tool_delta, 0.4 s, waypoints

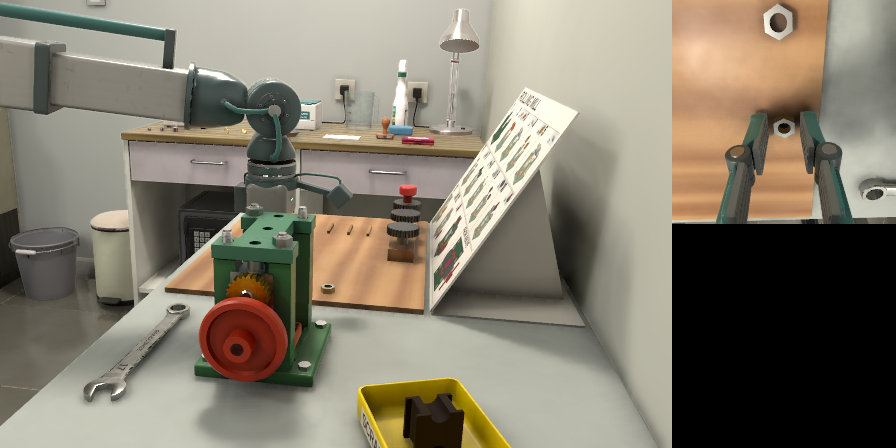R -79 311 806, 0 100 0, -14 0 -99, 27. Base. Camera 336, 1 28 96, 100 -3 0

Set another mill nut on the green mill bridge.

R500500501500500500473
